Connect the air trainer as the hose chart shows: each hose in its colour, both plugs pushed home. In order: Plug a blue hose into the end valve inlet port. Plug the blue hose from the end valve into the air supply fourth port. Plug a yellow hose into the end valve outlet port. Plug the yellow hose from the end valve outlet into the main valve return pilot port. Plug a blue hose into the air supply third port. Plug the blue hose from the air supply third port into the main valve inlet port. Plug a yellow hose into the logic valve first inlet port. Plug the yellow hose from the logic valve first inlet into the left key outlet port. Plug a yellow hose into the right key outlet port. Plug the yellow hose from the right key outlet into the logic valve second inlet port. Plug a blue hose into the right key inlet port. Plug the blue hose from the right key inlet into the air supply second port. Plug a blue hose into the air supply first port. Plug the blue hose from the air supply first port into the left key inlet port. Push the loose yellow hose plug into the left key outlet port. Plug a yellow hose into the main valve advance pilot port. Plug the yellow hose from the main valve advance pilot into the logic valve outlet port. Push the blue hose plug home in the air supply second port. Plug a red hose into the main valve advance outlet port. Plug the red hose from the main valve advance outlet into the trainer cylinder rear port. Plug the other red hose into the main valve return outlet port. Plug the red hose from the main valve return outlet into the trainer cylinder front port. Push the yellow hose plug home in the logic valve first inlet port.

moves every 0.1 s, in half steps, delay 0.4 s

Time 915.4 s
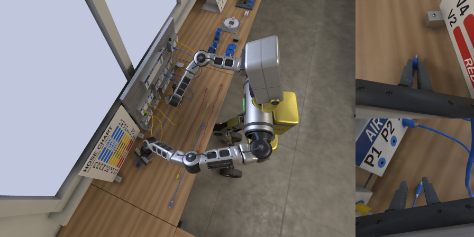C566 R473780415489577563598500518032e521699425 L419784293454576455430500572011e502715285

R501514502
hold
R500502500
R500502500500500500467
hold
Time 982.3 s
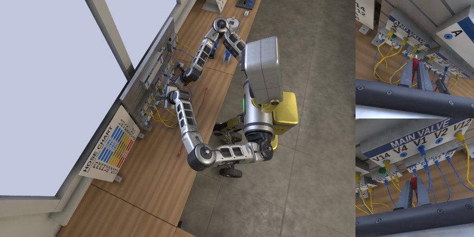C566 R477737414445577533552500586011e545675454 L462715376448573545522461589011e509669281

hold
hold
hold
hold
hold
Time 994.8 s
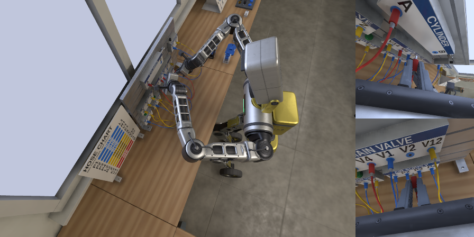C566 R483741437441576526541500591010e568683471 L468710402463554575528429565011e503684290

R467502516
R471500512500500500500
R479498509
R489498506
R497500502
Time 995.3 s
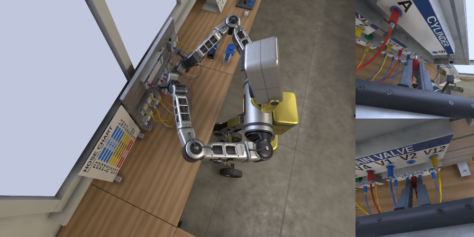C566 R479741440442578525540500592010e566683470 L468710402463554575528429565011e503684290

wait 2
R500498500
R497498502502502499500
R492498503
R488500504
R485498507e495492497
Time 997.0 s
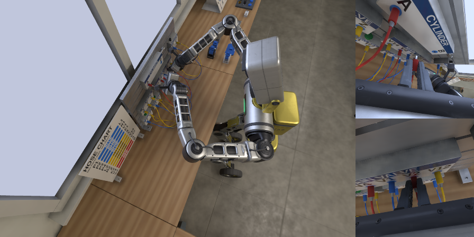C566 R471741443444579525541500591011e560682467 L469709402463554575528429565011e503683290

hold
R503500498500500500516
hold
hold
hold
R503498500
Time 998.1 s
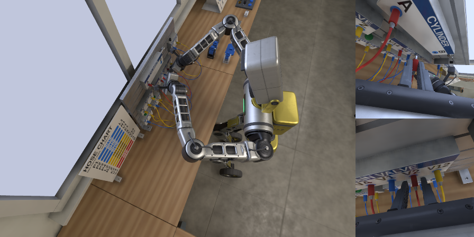C566 R472741443442577526541500591026e562682468 L468710402463554575528429565011e503683290

R562416497502506499500 L508500517
R567412504500506500500e553484509 L514500534
R566412506500506500500 L521500550
R565412508499506498500 L527500557
R563414506499506498500 L526500559
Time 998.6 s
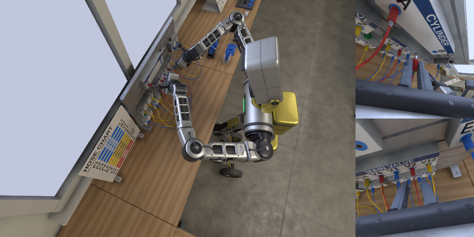C566 R481728440443577527542500591026e569679470 L468710403463554575528429565011e503683291

R561420506502506499500 L526498559
R552430505502506499500 L524498553
R537450504 L517500538
R521470504 L510500523
R510486503 L506500511
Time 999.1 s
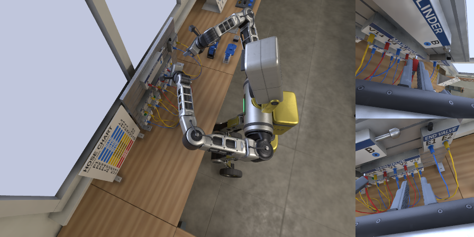C566 R500701442444577530547500588026e582677472 L475710418463555575528429565011e504682303

hold
hold
hold
L482502506500502500500
L466504512
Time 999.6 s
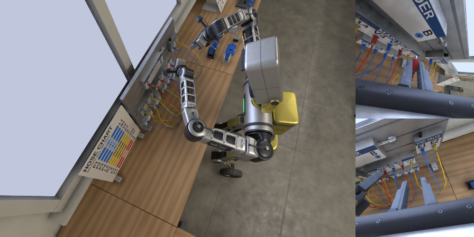C566 R508692443445577531549500587026e586676472 L478710425463554575528429565011e506682312

L463504514
L467500516
L473498514
L479500509
L488500504
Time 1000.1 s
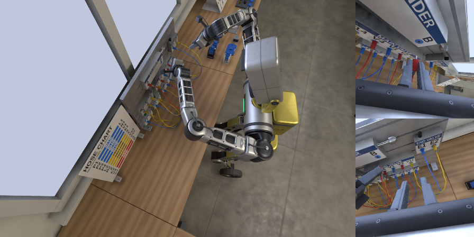C566 R508692443445577531549500587026e586676472 L473710427464555576529429565011e506684314

hold
hold
hold
L491500502
L485498504
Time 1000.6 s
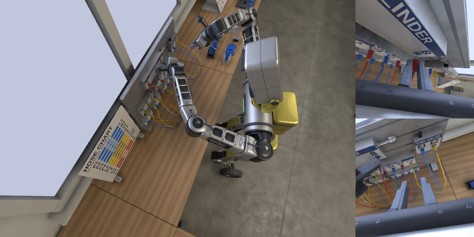C566 R508692443445577531549500587026e586676472 L468710429464554576529429565011e507686318

L483498508
L481498508501498502500
L476498509
L473498511
L475498510
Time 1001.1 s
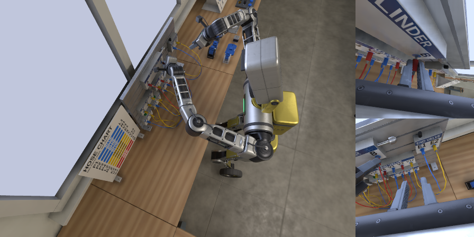C566 R508692443445577531549500587026e586676472 L466710430464555576529429565011e507687320

L484498505
L493498501
L505500496
L508500497
hold
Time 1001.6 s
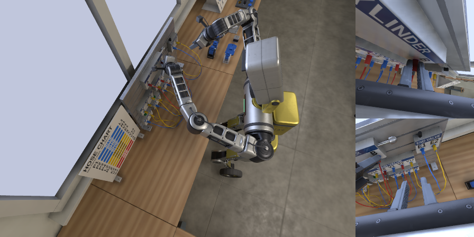C566 R508691442445577531549500587026e586676472 L464710431465556575528430565012e508688323

hold
L496498501
L488498504
hold
hold
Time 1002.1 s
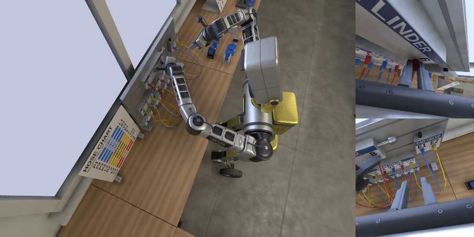C566 R508692443445578531549500587026e586676472 L464710431462554576529429564011e507687321

L496498501
L499500498501498502515
L502500499
hold
hold
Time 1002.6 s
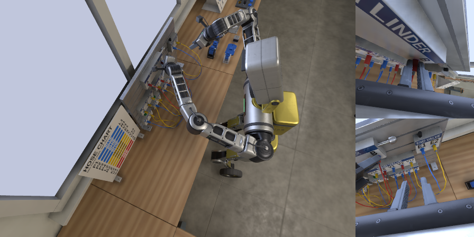C566 R508691442445577531549500587026e586676472 L464710431464555575529429565011e508688322

L500496497
R499502496 L509488483
R500504490500498500500 L522478463498502501500e489472453
R500508480500494500500 L528474435493508511500e486458427
R502512473500490500500 L529476411485512520500e488458407
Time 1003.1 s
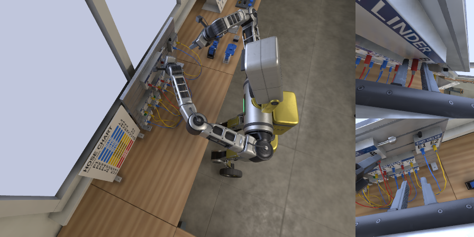C566 R508692443445577531549500587026e586676472 L465710431463554575528429565026e508687321

R502516463500488500500e500492497 L525494396479514524500
R501520456500486500500 L520510393477516526500
R500522452500484500500 L517520392480518526500
R500524452500482500500 L516524391480518526500
R501522453500484500500 L516524391477516526500
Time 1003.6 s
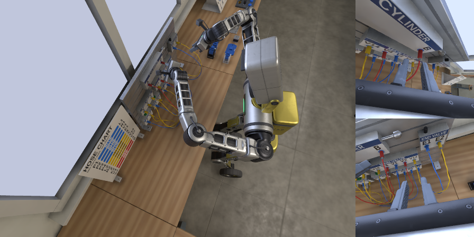C566 R508694438443577528544500590026e585675472 L471704415462556574539438568026e505680306

R503522452498484501540 L516524391477516526540
R503522452498484501540 L516524391479516524540
R500520454500484500532 L516524391479516524538e537502405
R500518462500486500500e489486493 L514524392478518527500e547504407
R501514469500488500500 L512522396480516526500
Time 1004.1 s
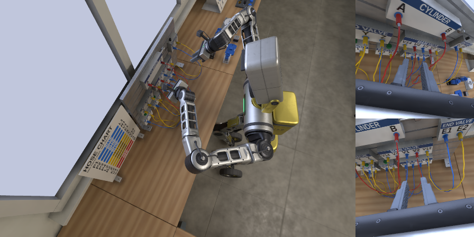C566 R508700425440577520531499595026e583673471 L476710385458560568562465570026e506676278

R501508479 L511518417482512519500
R500506487500496500500 L508514443487508513500
R499504496 L503508472492506506500
L501502492497502502500
hold
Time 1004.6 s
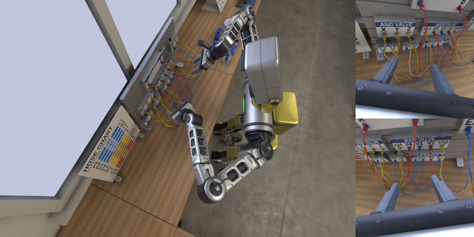C566 R509705414437577512518500598070e580671470 L480716356453562563577494563069e517678252

hold
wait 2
L484508505499494498460
L465516510498488497460
L441528519495478494472
L420534525494470492500
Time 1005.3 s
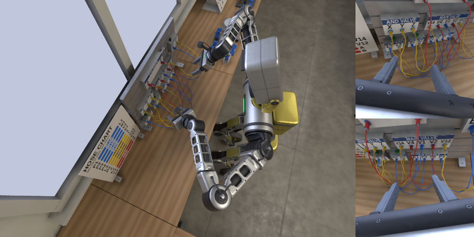C566 R508705413437577511517500599070e579670469 L481717351452562562579500561069e521680246

L409540530493466491500e455494581
L407542530493464491500
L408540529493464491500
L414538527494466492500
L435530521495474494500
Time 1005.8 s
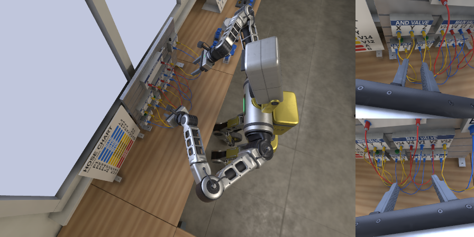C566 R509705413437577511517500599070e579670469 L468722354446566552569499572027e514680256

L459518512496482495500
L480506503
hold
hold
L500500500
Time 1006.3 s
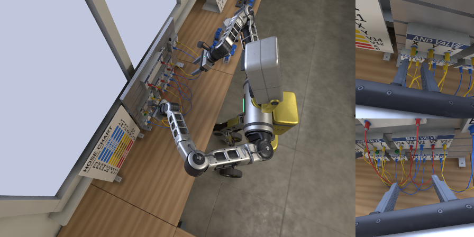C566 R508705413437577511517500599070e579670469 L446733362440574530544499590027e504682279

L498502501
L497504502
L492508503500502500500
L484516505501506502500
L479522509501508502500
L477524510500508503500
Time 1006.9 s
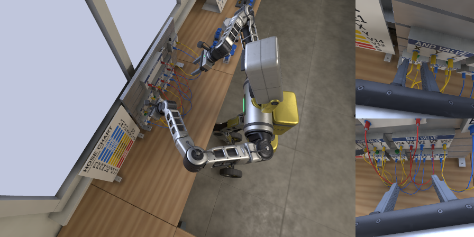C566 R508705413437577511517500599070e579670469 L443734362439575527541500591027e504682282

L477522510
L483518508500502500500
L491512505
L495506504
L498502501
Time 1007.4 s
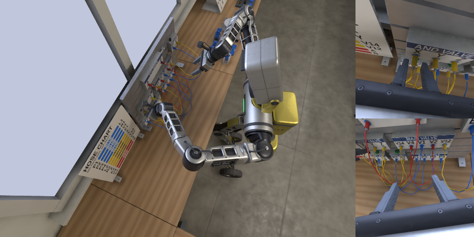C566 R508705413437577511517500599070e579670469 L438738364440574530545500589027e503686283

hold
L500500500500500500473
hold
hold
hold
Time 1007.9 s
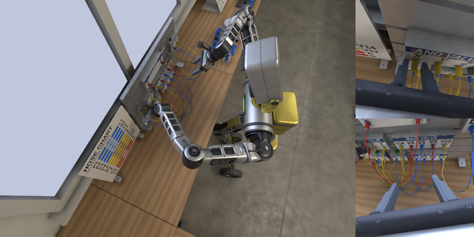C566 R508705413437577511517500599070e579670469 L436741365440574531546500589027e502688286

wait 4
L503500500
hold
hold
L503500500499494496500
L504500502497488492500
L504500502498490494500
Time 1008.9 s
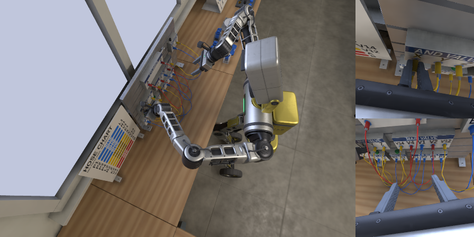C566 R508705413437577511517500599070e579670469 L436741365440574531546500589011e502688286

L501500502
L500500503499500498500
L495500504
L489500506
L483500508
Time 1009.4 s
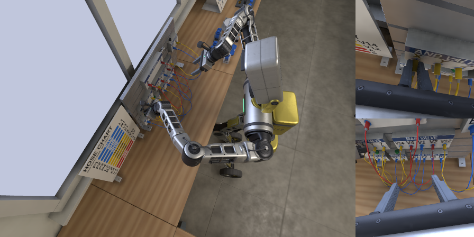C566 R508705413437577511517500599070e579670469 L436741366441576526540500592011e502688288

L483500508
L489500506
L497500502
L506500498
L509500498
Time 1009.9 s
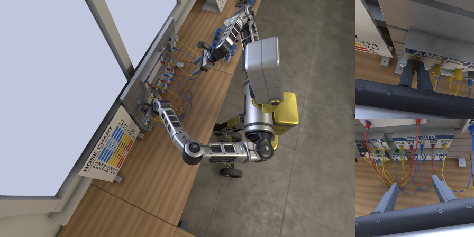C566 R509705413437577511517500599070e579670469 L435741366442577525540500592011e502688290

L509500498
hold
hold
L495500504
L486500508
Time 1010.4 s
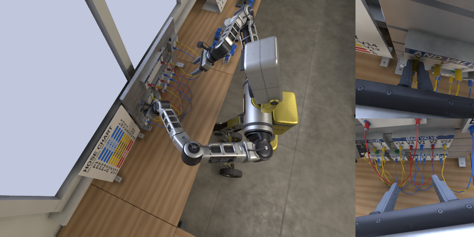C566 R508705413437577511517500599070e579670469 L435741366440576526540500592011e502688289

L483500508
hold
L491500505
L497500502502500503515
L498500501
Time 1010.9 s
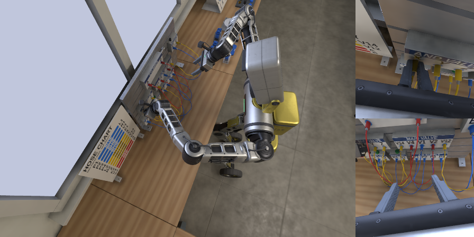C566 R509705413437577511517500599070e579670469 L435741366442578525540501592011e502688290

hold
hold
L502500499
L515488493
L532470485500502500500
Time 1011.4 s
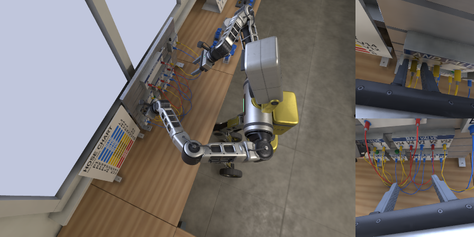C566 R508705413437577511517500599070e579670469 L435741366441577526540500592026e502688290

L546446474502506506500
L557430465505510509500
L561426455509514511500e532458411
L561430445507516512540
L560434440507516512540
L560434437508516514535
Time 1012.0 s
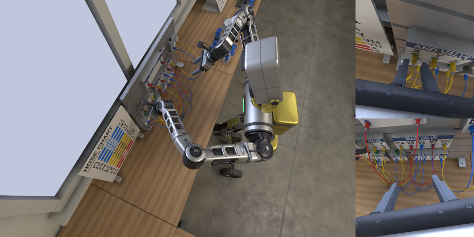C566 R508705413437577511517500599070e579670469 L441735363440575527542500591026e503683283

L560434437508516514500
L557438443507514512500
L545452457506512508500
L529468472504508505500
L513484487
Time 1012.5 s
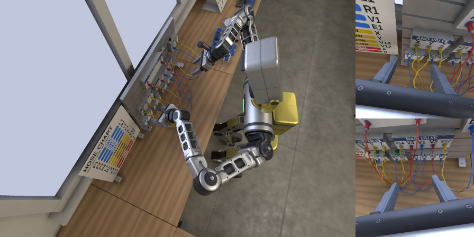C566 R508705413437577511517500599070e579670469 L457717350437566540553500585070e515676257

hold
L500500500
hold
hold
hold
